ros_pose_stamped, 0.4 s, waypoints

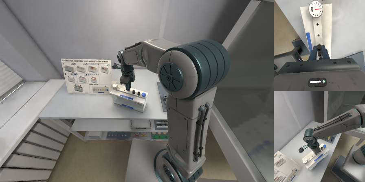R 428 297 190, 0 0 -100, 98 -20 0, 17. Base. Camera 2 164 641, 67 12 -74, 17 -98 0
pose: {position: {x: 0.4279, y: 0.2973, z: 0.1900}, orientation: {x: -0.774, y: -0.633, z: 0.001, w: 0.002}}
gripper: {position: 0.0167}
base: {forward: 0.0000, left: 0.0000, turn_left: 0.000}

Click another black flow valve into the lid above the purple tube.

pose: {position: {x: 0.4286, y: 0.2979, z: 0.1817}, orientation: {x: -0.774, y: -0.633, z: 0.001, w: 0.002}}
gripper: {position: 0.0000}
base: {forward: -0.0001, left: 0.0000, turn_left: 0.000}
